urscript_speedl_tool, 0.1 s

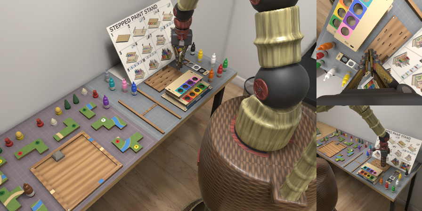R 105 845 1094, 0 100 0, -100 0 2, 3. Base. Camera 1722, 0 72 69, 100 0 0

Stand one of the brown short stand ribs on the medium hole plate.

speedl(in_tool([0.067, -0.088, -0.039, -0.06, -0.01, -1.31]), a=5)
rq_move(255)
set_base([0.000, 0.000, 0.00])
